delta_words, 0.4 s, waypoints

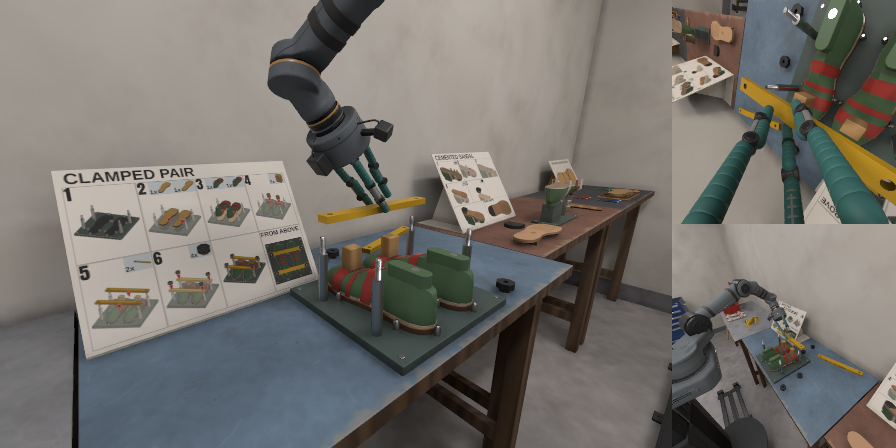R 91 119 643, 52 74 42, 26 34 -91, 33. Base. Camera 311, 0 26 97, 100 0 0

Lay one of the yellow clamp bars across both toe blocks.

R left 12 down 9 near 18 tipaway 0 close 11 B500501500
